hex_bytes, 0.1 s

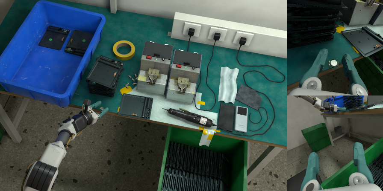R 203 1344 326, -74 7 67, 67 -4 74, 72. L -126 1310 759, 62 32 72, 74 9 -67, 30. Camera 1328, 4 84 53, 100 -5 0

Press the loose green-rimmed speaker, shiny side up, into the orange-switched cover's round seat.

8008008008008008000007FF80C7F576183C874955
